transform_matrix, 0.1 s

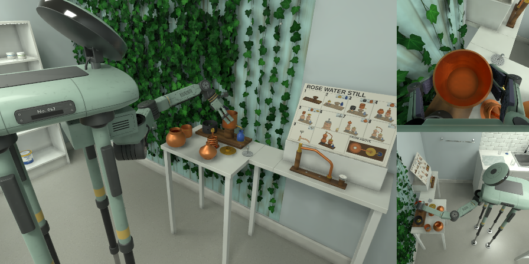R 913 182 149, 46 -49 -74, -72 -69 0, 99. Base. Camera -50 -824 724, 52 73 -44, 81 -59 -2
matrix: 0.513 -0.724 0.461 0.913 -0.535 -0.690 -0.488 0.182 0.671 0.003 -0.741 0.149; gripper: 0.099
base: 0.000 0.000 0.000

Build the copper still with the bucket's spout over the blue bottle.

matrix: 0.513 -0.723 0.463 0.912 -0.535 -0.690 -0.486 0.183 0.671 0.002 -0.741 0.151; gripper: 0.101
